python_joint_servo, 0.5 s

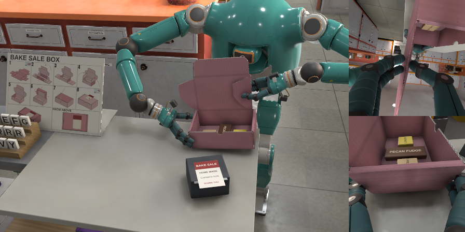R joints 69 70 -62 93 149 -52 -7, 478 -122 792, -10 91 -41, 99 11 0, 126, tips 0 -80 142, 12 81 142, -12 80 143. L joints 55 76 -34 137 97 -32 -107, 383 41 924, 13 -90 -42, 98 18 -8, 7, tips 0 12 144, 12 -11 145, -12 -13 146. Torso joints 388. Base. Camera 1535 233 1600, -77 -32 -55, -35 93 -5
right.servo_j([1.198, 1.223, -1.079, 1.618, 2.605, -0.914, -0.115])
right.gripper.move(0.126)
right.move_thumb(0.000, -0.080, 0.142)
right.move_index(0.012, 0.081, 0.142)
right.move_middle(-0.012, 0.080, 0.143)
left.servo_j([0.966, 1.323, -0.589, 2.399, 1.700, -0.567, -1.864])
left.gripper.move(0.007)
left.move_thumb(0.000, 0.012, 0.144)
left.move_index(0.012, -0.011, 0.145)
left.move_middle(-0.012, -0.013, 0.146)
torso.move(0.388)
base.move(0.000, 0.000, 0.000)

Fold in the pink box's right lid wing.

right.servo_j([1.195, 1.228, -1.080, 1.630, 2.604, -0.893, -0.106])
right.move_thumb(0.000, -0.057, 0.150)
right.move_index(0.012, 0.064, 0.148)
right.move_middle(-0.012, 0.061, 0.149)
left.servo_j([0.967, 1.321, -0.590, 2.399, 1.700, -0.568, -1.862])
left.gripper.move(0.010)
left.move_thumb(0.000, 0.013, 0.145)
left.move_index(0.012, -0.014, 0.146)
